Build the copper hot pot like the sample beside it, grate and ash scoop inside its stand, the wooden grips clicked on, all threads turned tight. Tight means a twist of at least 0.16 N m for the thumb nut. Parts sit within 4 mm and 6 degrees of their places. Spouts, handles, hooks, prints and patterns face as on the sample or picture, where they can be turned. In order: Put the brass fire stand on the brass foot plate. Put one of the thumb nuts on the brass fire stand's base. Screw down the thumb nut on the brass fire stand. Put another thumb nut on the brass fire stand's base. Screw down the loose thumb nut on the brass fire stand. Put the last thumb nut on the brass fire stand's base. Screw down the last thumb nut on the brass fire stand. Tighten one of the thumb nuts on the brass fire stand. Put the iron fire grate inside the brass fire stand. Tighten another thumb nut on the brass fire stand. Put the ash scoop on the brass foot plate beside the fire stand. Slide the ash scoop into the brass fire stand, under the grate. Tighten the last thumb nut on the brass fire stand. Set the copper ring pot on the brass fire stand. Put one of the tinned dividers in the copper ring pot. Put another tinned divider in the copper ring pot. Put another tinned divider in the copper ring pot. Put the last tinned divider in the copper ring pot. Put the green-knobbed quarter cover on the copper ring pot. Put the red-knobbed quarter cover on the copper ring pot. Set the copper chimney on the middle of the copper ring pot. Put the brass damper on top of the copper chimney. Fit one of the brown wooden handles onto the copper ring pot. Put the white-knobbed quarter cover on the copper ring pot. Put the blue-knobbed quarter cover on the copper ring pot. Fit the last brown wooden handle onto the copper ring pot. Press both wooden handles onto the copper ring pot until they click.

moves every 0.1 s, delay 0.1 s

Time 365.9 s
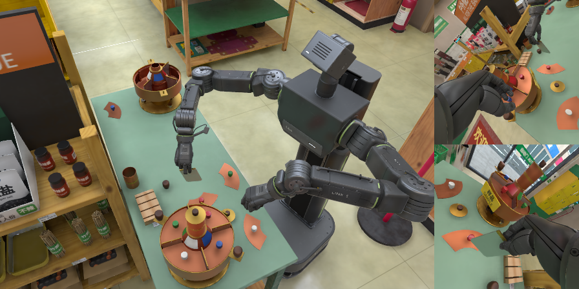C548 R482751447497600500496500400000t513537604i520546605m505546605r492535547l482535542e495715543 L537717386500600500599500490011t512472604i520449605m506449605r491466556l481466549e633677368

hold
hold
R502500500500500499500
hold
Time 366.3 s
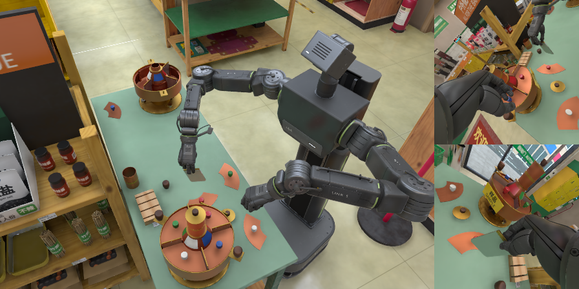C548 R484752448499600500493500400000t513537604i520546605m505546605r492535547l482535542e495715545 L537717386500600500599500490011t512472604i520449605m506449605r491466556l481466549e633677368

Rt506539471i495476486r499501499
B500499499
B501491490
B503477473
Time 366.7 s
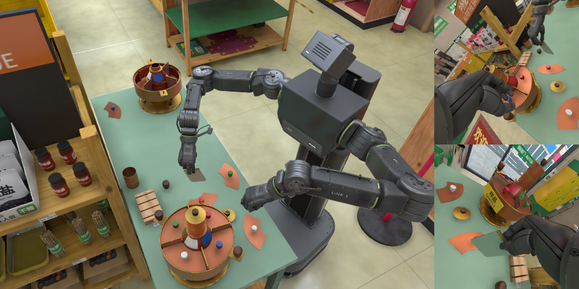C548 R484752449500600500492500400000t513537604i519546605m505546605r491536547l481535542e495716546 L536717387499600500599501489011t512472604i520449605m506449605r491466556l481466549e631677368

B504462455
B504452442
B504448438
B504451441
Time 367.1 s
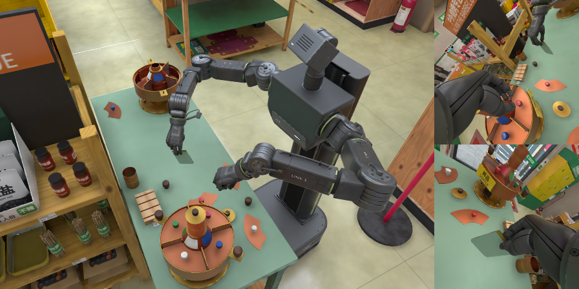C548 R468752478500600500480500402000t513537604i519546605m505546605r491536547l481535542e492716567 L511717409500600500597500476011t512472604i520449605m506449605r491466556l481466549e609677376

B504461453
B503476470
hold
hold
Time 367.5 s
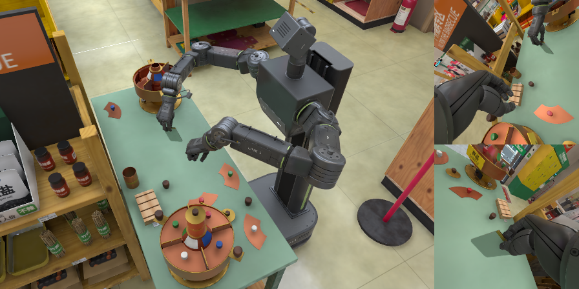C548 R457752506500600499468500405000t513537604i519546605m505546605r491536547l481535542e492716595 L492717433500600499594500465011t512472604i520449605m506449605r491466556l481466549e583677390

hold
hold
hold
hold
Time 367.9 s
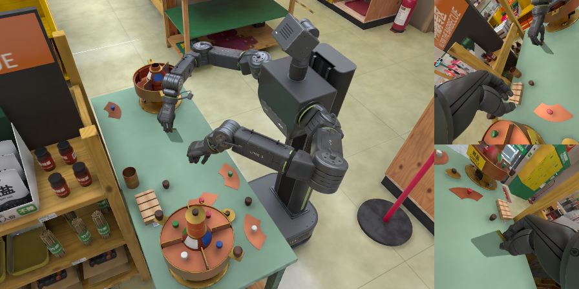C548 R458752504500600500468500405000t513537604i519546605m505546605r491536547l481535542e492716595 L494717431500600500594500465011t512472604i520449605m506449605r491466556l481466549e582677390

hold
hold
R497496503
R490494509500500501500
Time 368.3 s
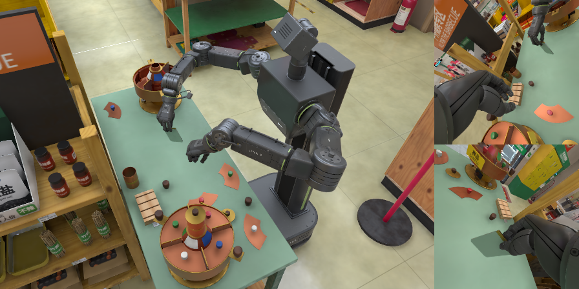C548 R458752505500600500468500405000t513537604i519546605m505546605r491536547l481535542e492716595 L493717432500600500594500465011t512472604i520449605m506449605r491466556l481466549e582677390

R478489518500501502500
R469485526501501503500
R461480534501502504500
R456477540501502504500
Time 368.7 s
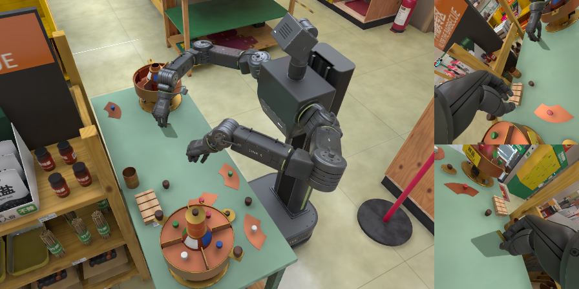C548 R451749510498600501468500405000t513537604i519546605m505546605r491536547l481535542e493714597 L493717432500600500594500465011t512472604i520449605m506449605r491466556l481466549e582677390

R454474545501502505500t506538472m498478485
R455474548501502505500
R457473551501502506500
R460473553501502505500
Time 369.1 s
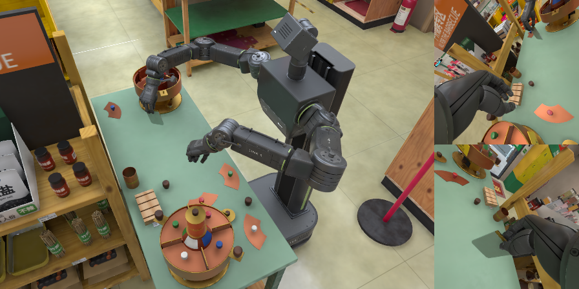C548 R436741525493600502466499406000t513537604i519546605m505546605r491536547l481535542e495712599 L493717432500600500594500465011t512472604i520449605m506449605r491466556l481466549e582677390

R463472555502502506500
R466472557502502505500e502488504
R470472558502502506500
R472472559502502505500
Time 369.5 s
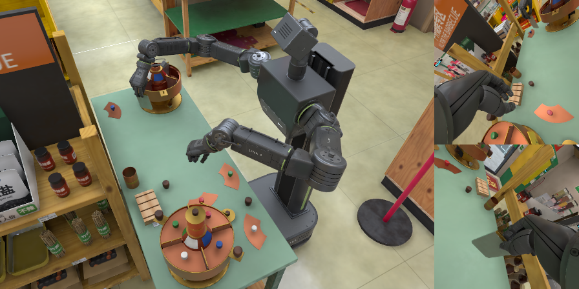C548 R422732545487599503464498407000t513537604i519546605m505546605r491536547l481535542e496708602 L493717432500600500594500465011t512472604i520449605m506449605r491466556l481466549e582677390

R476473561502503506500
R479475563502503505500
R483476565502503506500e503486505 Le499501500
R486478566502502505500e504483504 Le499501500
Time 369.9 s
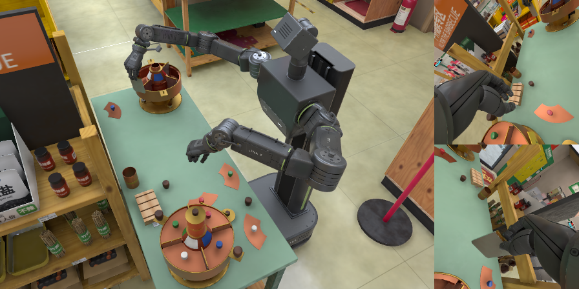C548 R415725563482598505462498408000t513537604i519546605m505546605r491536547l481535542e497706603 L493717432500600500594500465011t512472604i520449605m506449605r491466556l481466549e582677390

R489481568502502506500e505482505
R493484569502502506500
R497490571502502506500
R500496570502502505500e506488504
